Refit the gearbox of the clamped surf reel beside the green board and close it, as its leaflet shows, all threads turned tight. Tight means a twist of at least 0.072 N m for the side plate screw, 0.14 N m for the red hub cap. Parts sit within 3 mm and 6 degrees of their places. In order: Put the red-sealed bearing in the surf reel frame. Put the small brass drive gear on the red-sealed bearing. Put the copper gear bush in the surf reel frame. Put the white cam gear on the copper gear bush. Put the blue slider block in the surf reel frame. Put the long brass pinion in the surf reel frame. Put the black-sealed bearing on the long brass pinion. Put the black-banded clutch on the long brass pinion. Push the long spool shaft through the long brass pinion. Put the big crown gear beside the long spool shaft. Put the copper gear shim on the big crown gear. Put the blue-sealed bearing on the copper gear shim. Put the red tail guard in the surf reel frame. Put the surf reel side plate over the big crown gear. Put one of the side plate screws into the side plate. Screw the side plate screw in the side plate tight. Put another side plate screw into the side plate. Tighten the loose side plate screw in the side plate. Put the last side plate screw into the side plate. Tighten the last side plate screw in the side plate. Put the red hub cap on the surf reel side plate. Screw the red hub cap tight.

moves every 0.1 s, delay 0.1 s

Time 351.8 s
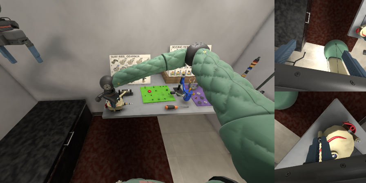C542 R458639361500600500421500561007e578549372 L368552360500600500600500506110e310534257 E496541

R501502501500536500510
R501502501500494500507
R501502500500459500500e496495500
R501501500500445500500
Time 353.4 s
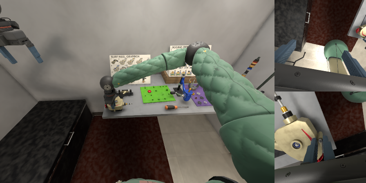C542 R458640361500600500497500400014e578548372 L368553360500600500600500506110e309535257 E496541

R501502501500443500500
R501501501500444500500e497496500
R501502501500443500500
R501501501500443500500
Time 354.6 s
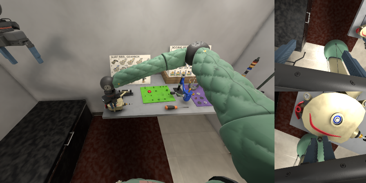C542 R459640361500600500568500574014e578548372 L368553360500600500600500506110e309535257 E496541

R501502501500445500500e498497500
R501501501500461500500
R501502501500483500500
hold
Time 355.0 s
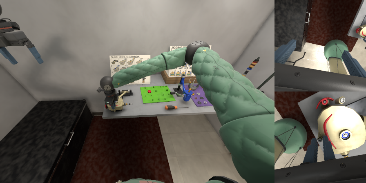C542 R458640361500600500510500599014e578547372 L368554360500600500600500506110e309535257 E496541

hold
R501501501500523500486
R501501501499545500500
R501501501499556500500e499498500
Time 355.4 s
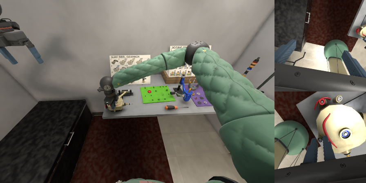C542 R458640361500600500529500596014e578547372 L368554360500600500600500506110e310535257 E496541

R501502501500557500500
R501502501500556500500
R501502501500558500500
R501502501500557500500e497497500
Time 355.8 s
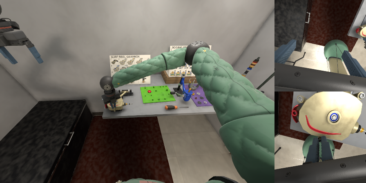C542 R459640361500600500589500545007e578547372 L368553360500600500600500506110e310535257 E496541

R501502501500557500500
R501501501500556500500
R501501501500557500500
R501501501500556500500e497497500
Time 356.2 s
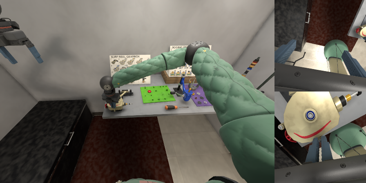C542 R458640361500600500594500465007e578548372 L368553360500600500600500506110e310535257 E496541

R501501501500556500500
R501501501500557500500
R501501501500556500500
R501501501500557500500e497497500
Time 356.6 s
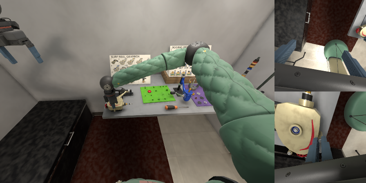C542 R458640361500600500541500409007e578548372 L368553360500600500600500506110e310535257 E496541

R501501501500558500500
R501501501500557500500
R501501501500556500500
R501501501500557500500e497497500
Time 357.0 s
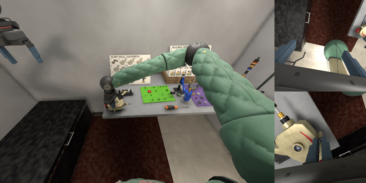C542 R458640361500600500462500408007e578548372 L368553360500600500600500506110e310535257 E496541

R501501501500557500500
R501501501500556500500
R501501501500557500500
R501501501499557500500e497498500
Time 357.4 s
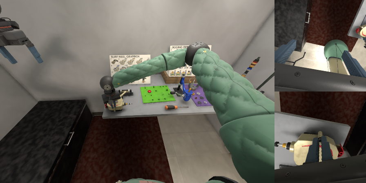C542 R458640361500600500407500464007e578548372 L368553360500600500600500506110e310535257 E496541

R501501501499558500500
R501501501500557500500
R501501501500557500500
R501501501500557500500
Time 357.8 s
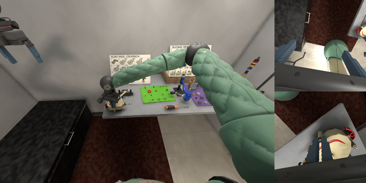C542 R458640361500600500410500543007e579549372 L368553360500600500600500506110e310535257 E496541

R501501501500557500500e496497500
R501501501500537500510
R501501501500495500507
R501501501499459500500
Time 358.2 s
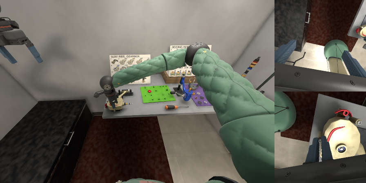C542 R458639361500600500450500587011e579549372 L368553360500600500600500506110e310534257 E496541

R501501501500445500500
R501502501500442500500e496495500
R501502501500444500500
R500501501500444500500
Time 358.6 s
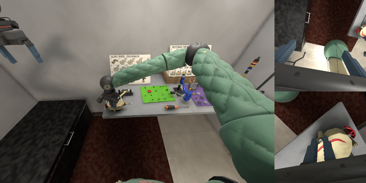C542 R459639361500600500404500528014e578549372 L368553360500600500600500506110e310534257 E496541

R501501500500444500500
R501501501500442500500e496495500
R501502501500442500500
R500502501500443500500
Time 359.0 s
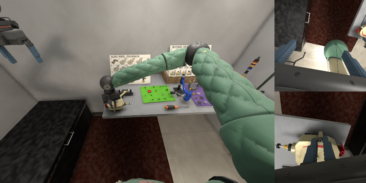C542 R459639361500600500414500450014e578548372 L368553360500600500600500506110e310535257 E496541

R501502501500444500500
R501501501500444500500e497496500
R501501501499444500500
R501501501499444500500
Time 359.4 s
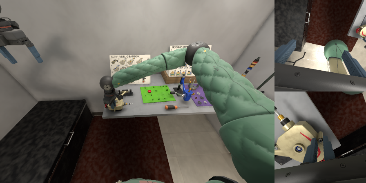C542 R458640361500600500476501403014e578548372 L368553360500600500600500506110e310535257 E496541

R501502501500443500500e498498500
R501502501500444501500
R500502501500443500500
R501502501500443500500e496496500
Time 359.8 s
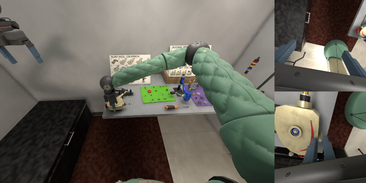C542 R459640361500600500553500415014e578548372 L368553360500600500600500506110e310535257 E496541

R501501501500443500500
R501501501499442500500
R501502501499444500500
R501501501500444500500e497497500
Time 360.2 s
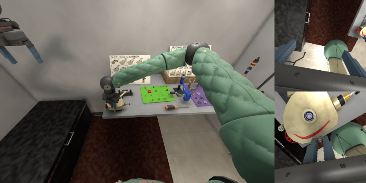C542 R459640361500600500598500481014e578548372 L368553360500600500600500506110e310535257 E496541

R501501501500443500500
R500501501500443500500
R501502501500443500500e497497500
R501502501500443500500
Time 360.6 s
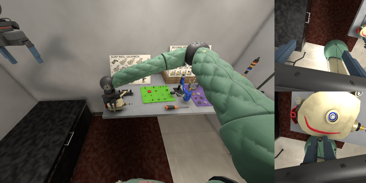C542 R458640361500600500582500557014e578548372 L368553360500600500600500506110e310535257 E496541

R501501501500443500500
R501501501500446500500e498498500
R501501501500462500500
R501502501500482500500
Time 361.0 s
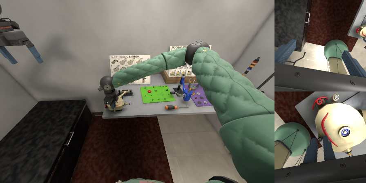C542 R459640361500600500517500599014e578547372 L368553360500600500600500506110e310535257 E496541

hold
hold
R500501501500523500486
R500501501499545500500e496497500
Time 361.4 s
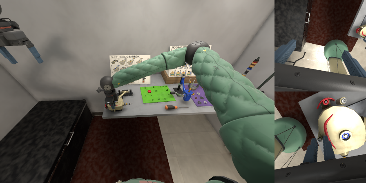C542 R459640361500600500512500599014e578547372 L368553360500600500600500506110e310535257 E496541

R500502501499556500500
R501502501500557500500
R501502501500556500500
R501502501500557500500
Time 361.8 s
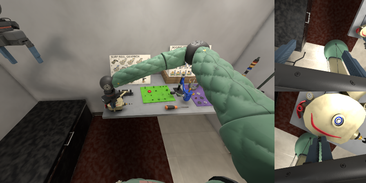C542 R458640361500600500579500562007e578547372 L368553360500600500600500506110e310535257 E496541

R501502501500557500500e497497500
R501502501500557500500
R501502501500557500500
R501502501500557500500
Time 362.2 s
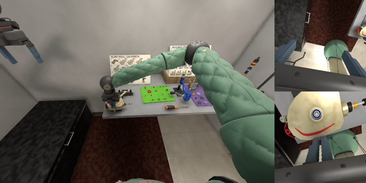C542 R458640361500600500599500485007e578547372 L368553360500600500600500506110e310535257 E496541

R501502501500557500500e497498500
R501502501500557500500
R501502501500556500500
R501502501500556500500
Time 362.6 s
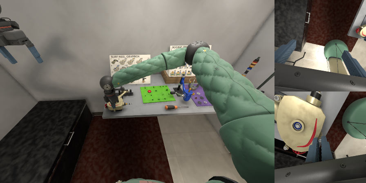C542 R458640361500600500557500418007e578547372 L368553360500600500600500506110e310535257 E496541

R501502501500557500500e497497500
R501502501500556500500
R501502501500556500500
R501502501500558500500
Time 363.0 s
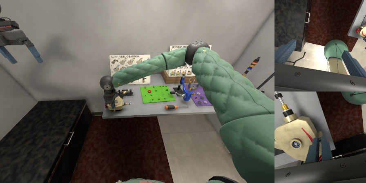C542 R458640361500600500481500402007e578547372 L368553360500600500600500506110e310534257 E496541

R501502501500558500500e497498500
R501502501500556500500
R501502501500555500500
R501502501500557500500
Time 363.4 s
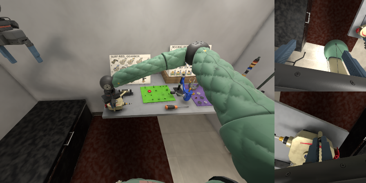C542 R458639361500600500416500446007e578547372 L368552360500600500600500506110e310534258 E496541

R501502501499557500500e497500500
R501502501499558500500
R501502501500556500500
R501502501500556500500
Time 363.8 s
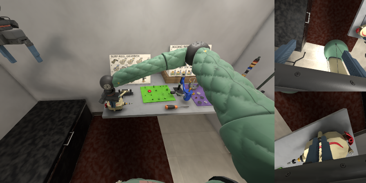C542 R458639361500600500403500524007e579548372 L368552360500600500600500506110e310534258 E496541

R501502501500558500500e497499501
R501502501500556500500
R501502501499537500510
R501502501499494500507
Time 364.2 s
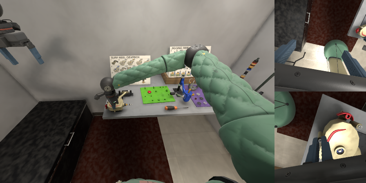C542 R458642361500600500449499586007e579551373 L368555360500600500600500506110e309535257 E496541

R501502501500459500500e497496500
R501502501500445500500
R501501500500443500500
R501501501500443500500
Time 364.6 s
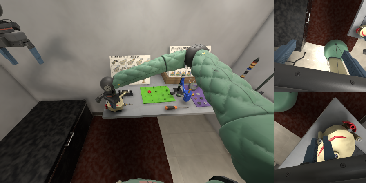C542 R459641361500600500412500548014e579551372 L368554360500600500600500506110e309535257 E496541

R501501501500442500500e497495500
R500501501500443500500
R500501501500442500500
R501501501500444500500e498496500
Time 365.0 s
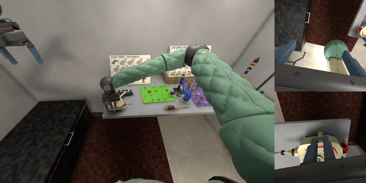C542 R458641361500600500405500468014e578549372 L368554360500600500600500506110e310535257 E496541

R501502501500444501500
R501501501500443501500
R501502501500444500500e496495500
R501501501500444500500
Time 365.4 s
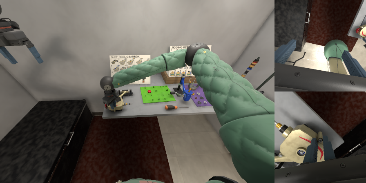C542 R459640361500600500457500410014e578549372 L368553360500600500600500506110e310535257 E496541

R500501501500443500500
R501502501500443500500
R501502501500444500500e497497500
R501502501500444500500
